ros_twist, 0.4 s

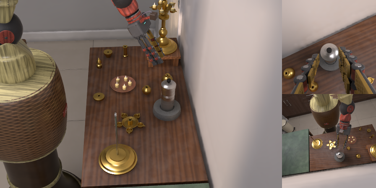R 567 155 1069, 52 -15 -84, -29 -96 -1, 40. Camera 570 -1107 1980, -4 75 -66, 100 6 1

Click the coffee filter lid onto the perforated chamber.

twist: {linear: {x: -0.008, y: 0.003, z: 0.012}, angular: {x: 0.00, y: 0.00, z: 0.00}}
gripper: {position: 0.040}
